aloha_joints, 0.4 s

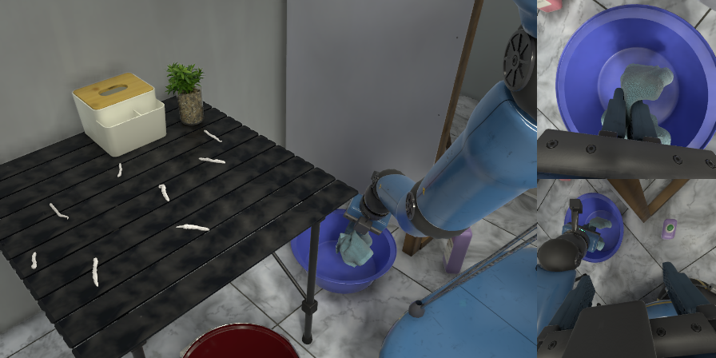R joints -10 -23 144 0 -99 35, 346 -169 395, 37 7 -93, -38 -90 -22, 94. L joints -35 25 38 -19 -45 169, 540 -49 126, 41 0 -91, -77 -54 -34, 10. Torso joints 155. Camera -81 632 984, 65 -45 -61, -57 -82 0
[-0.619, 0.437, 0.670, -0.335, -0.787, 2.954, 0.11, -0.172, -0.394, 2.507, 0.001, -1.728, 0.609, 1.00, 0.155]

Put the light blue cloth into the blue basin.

[-0.621, 0.422, 0.716, -0.326, -0.817, 2.938, 0.07, -0.172, -0.385, 2.519, 0.002, -1.750, 0.608, 1.00, 0.111]
